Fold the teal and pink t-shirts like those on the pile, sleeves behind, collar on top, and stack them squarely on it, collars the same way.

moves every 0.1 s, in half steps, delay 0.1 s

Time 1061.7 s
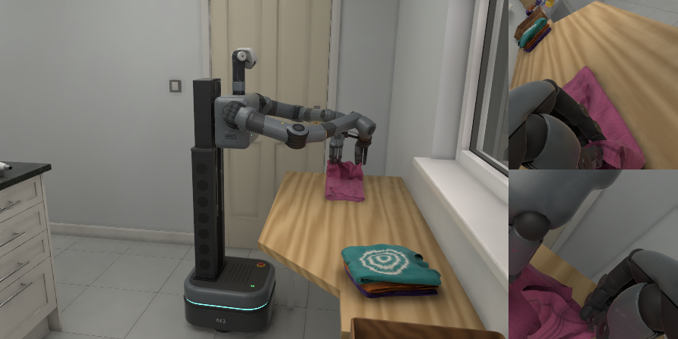C515 R628623764499600500518501598000t516552618i524554623m506557625r487550621e546580707 L600622772499600498518502598000t517456620i524442625m506443625r487449621e564578873

R493464473504500499500 L494468475502500498500
R493464471506498499500 L493466473504500497500
R493462471506498499500 L493466473504500499500
R493464469504500499500 L493468471504500499500e516476475
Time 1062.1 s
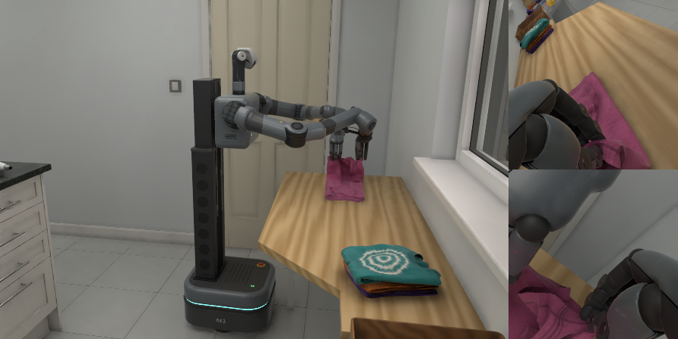C515 R627616759501600503518497598000t516552618i524554623m506557625r487550621e544577701 L599615767500600501517499599000t517456620i524442625m506443625r487449621e566576869

R493462469504500499500 L493468469504500499500e516478473
R492464465506500499500 L493470469504500499500
R492466465506500499500 L492472467
R492472463506500499500 L492474465504500499500
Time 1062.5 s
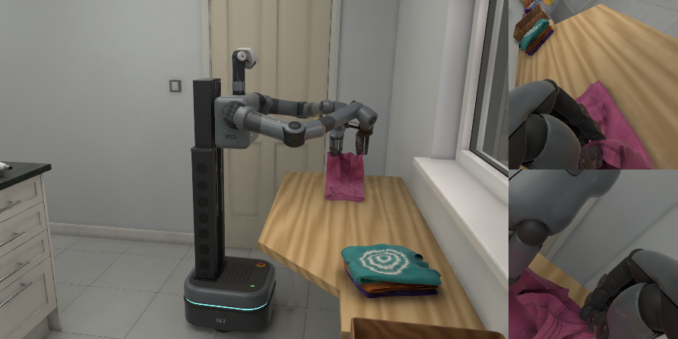C515 R626608752502600507518493598000t516552618i524554623m506557625r487550621e542576696 L598608761500600503517497598000t517456620i524442625m506443625r487449621e570572863

R492476463506500499500 L492478465504500499500
R491480461506498499500 L492482463504500497500
R491486459504500499500 L490486463504500497500
R491492459506500499500 L490492463504500499500
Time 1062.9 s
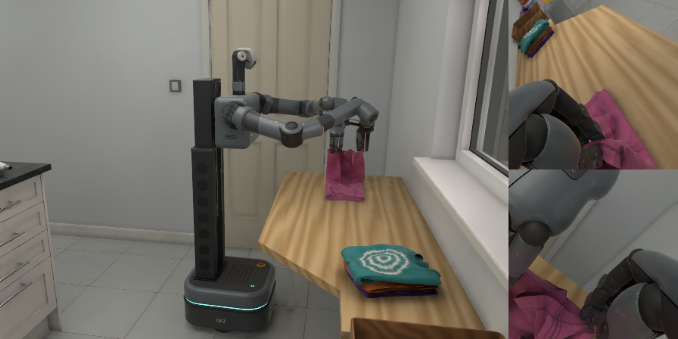C515 R624602744503599511517489598000t516552618i524554623m506557625r487550621e539575691 L596603753501600506517494598000t517456620i524442625m506443625r487449621e573569856

R491498459506500499500 L491498461504500499500
R491504457506500501500 L491504459506500499500
R491510457506500501500e482500481 L491508459506500499500
R492514457506500499500 L491514459504500499500
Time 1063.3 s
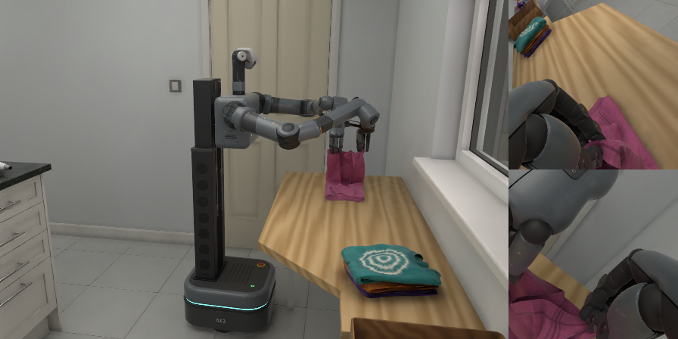C515 R622601735503599515517484597000t516552618i524554623m506557625r487550621e536576687 L594602744502599510517490598000t517456620i524442625m506443625r487449621e575567846

R490518455504500499500 L489516459504500497500
R491520457506500499500 L489520461504500497500
R490524455506500499500 L491520461504500499500
R490526455504500499500 L491524459504500499500
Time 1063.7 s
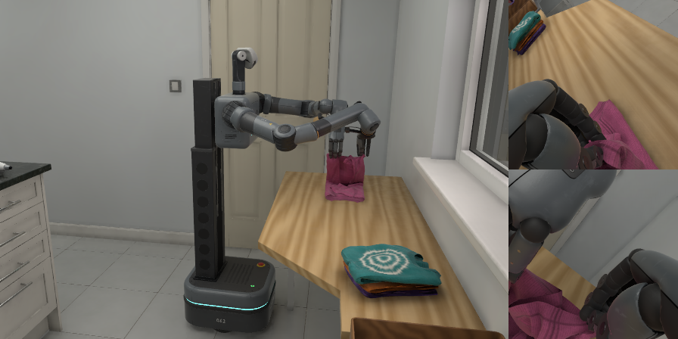C515 R621605725504598520517480596000t516552618i524554623m506557625r487550621e532578683 L593606735503599513517486598000t517456620i524442625m506443625r487449621e575567837

R492528457504500499500 L491524459504500497500
R493526459506500499500 L489524461504500497500
R491526461 L490524465504500499500
R491526461504500499500 L492524465504500499500
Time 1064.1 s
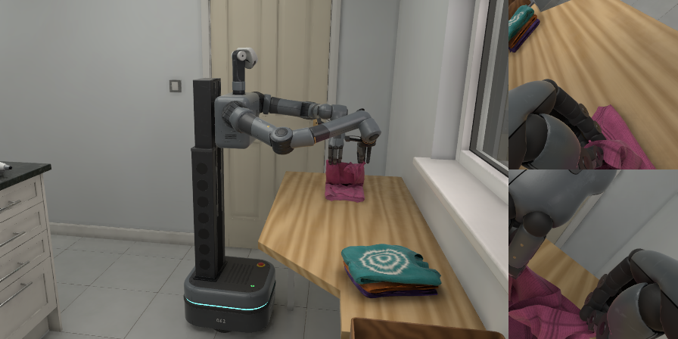C515 R619611716504597524517476595000t516552618i524554623m506557625r487550621e529580681 L591611727503598517517483597000t517456620i524442625m506443625r487449621e574568827

R491526461504500499500 L492524465504500499500e491496459
R494528463504500499500 L492524467
R494528465504500499500 L492524467502500498500
R492528467504498499500 L493524469504500497500
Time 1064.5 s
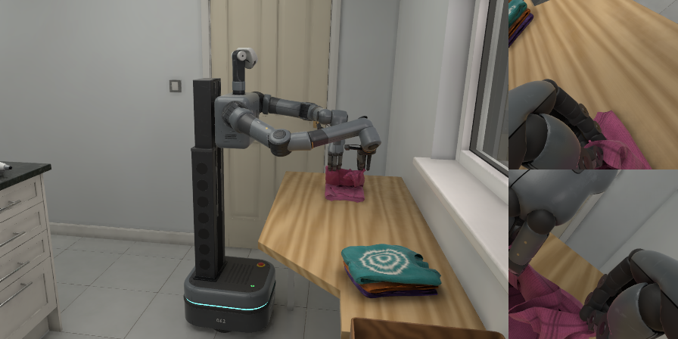C515 R618617707505596527517473595000t516552618i524554623m506557625r487550621e528582680 L589617719503598520517480597000t517456620i524442625m506443625r487449621e572568818

R493528469504500499500 L493524471
R493528469 L493526473502500500500
R493528471502500500500 L493526473502500500500
R495528472 L494524475502500498500
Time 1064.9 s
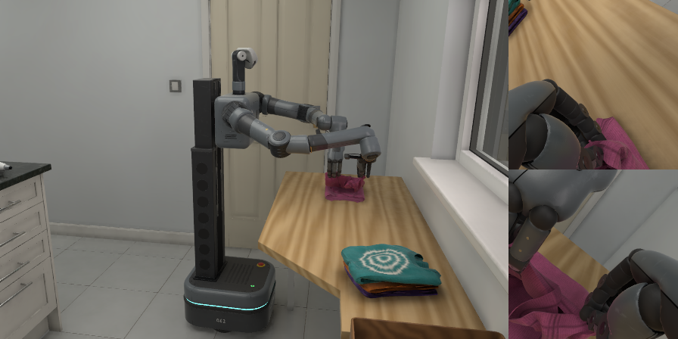C515 R616623700505595530517470594000t516552618i524554623m506557625r487550621e527583681 L588622712504597522517478596000t517456620i524442625m506444625r487449621e569570810

R496528474504500499500 L494524477502500498500
R496526474 L494522479502500500500
R496524476 L494522479502500500500
R496524478502500498500 L495522481
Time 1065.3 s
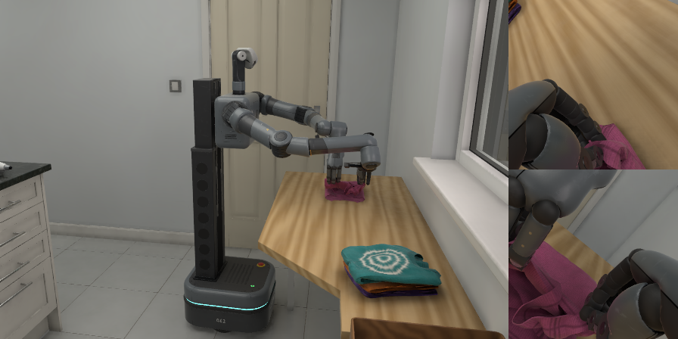C515 R615629694506595532517467593000t516552618i524554623m506557625r487550621e529583683 L587628707504597524517476596000t517456620i524442625m506444625r487449621e565571803

R495524481 L493522483e486496476
R495518485 L496516487502500500500e486492478
hold
hold
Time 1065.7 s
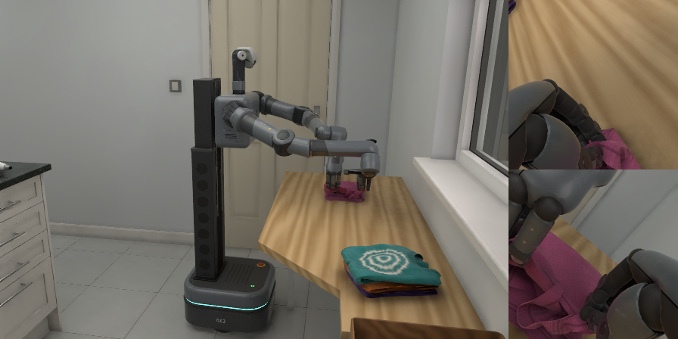C515 R614634690507594533517466593000t516552618i524554623m506557625r487550621e532582685 L586632703504597525516474595000t517456620i524442625m506444625r487449621e562571797

hold
hold
R500500500
hold
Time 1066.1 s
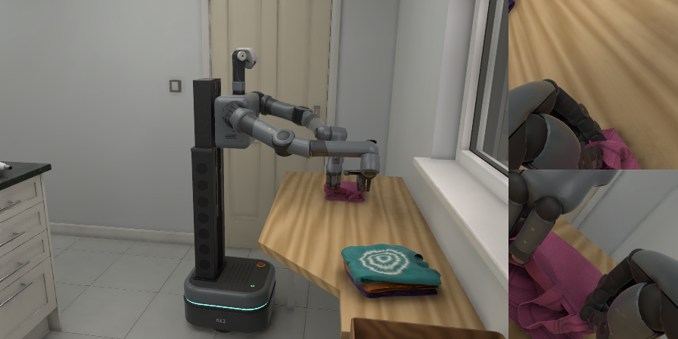C515 R614634690507594533516467593000t516552618i524554623m506557625r487550621e532583685 L586632703504597525517474595000t517456620i524442625m506444625r487449621e562571797

Ri498481491 Lt505471484i498524489
R500502500t504512494i499487494m500491496r500502500 L500502500t503480491i499518493m500509496r500498500
R500502500498500502500t502495502i500498499m500498499r499507500 L500504498498500500500t501498500i500506498m500501499r499493501e502490498
R500502498496500503500t501481506i501507501m500504500r499511500 L499504496496500501500t500511503i500497500m500495500r499491500e504490497
Ri500505501m500502500r499507500 L501502496496500501500t500510503i500498500m500497500e502492500
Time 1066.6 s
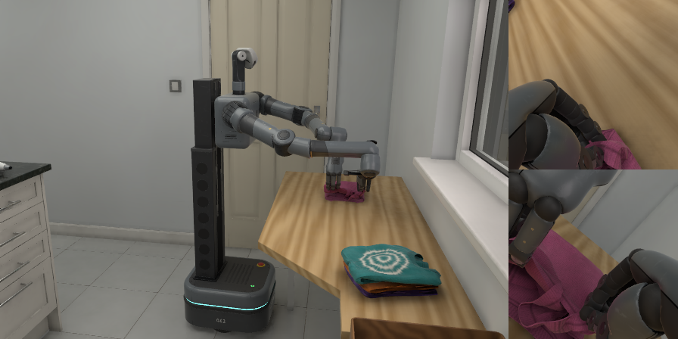C515 R614635690506594532517467593000t516551618i524555624m506557625r487552621e532582685 L586633703504597525517475595000t517457621i524442625m506443625r487447621e562570797

R497502496496500501500t501475505i501509500m500507499r499509500 L499502496496502501500t500516502i501493499m500492499r499492500
R497502496494500501500t500491501i500503500m500502500r500502500 L499502496496500501500t500506501i500497500m500498500r500497500
R499500496494500501500t500493500i501506500m500506500r499506500 L497502494496500501500t500507500i501494500m500494500r499494500
R499498496494500501500t500500499i500502500m500502500r500502500 L499502492496500501500t500501500i500498500m500498500r500497500e498496498
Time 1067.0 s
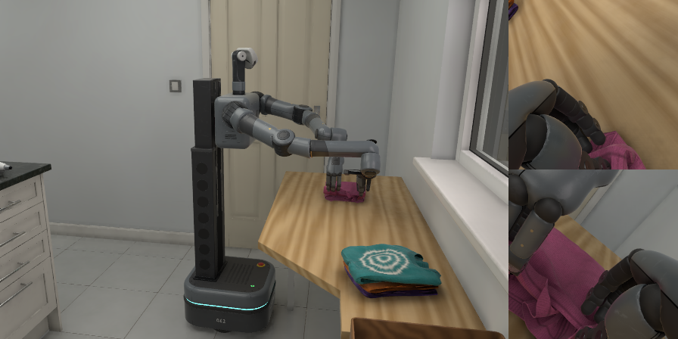C515 R614636689505596529517470594018t517528624i525562624m506563624r486563621e532583685 L586633702504597522517478596016t517470624i525438624m506437624r486438621e562570797

R499498494494500501500t500497500i500505500m500505500r500505500 L498502490494500501500t500504500i500495500m500495500r500495500e499492496
R498500490494500501500t500499500i500503500m500503500 L498502488492500501500t500501500i500498500m500498500r500498500e500496500
R498500488494500501500t500497500i500504500m500504500r500504500 L498504488492500501500t500503500i500496500m500497500r500496500e500496498
R498500488494500501500t500497500i500503500m500503500r500503500 L498504486492500501500m500498500e497496494
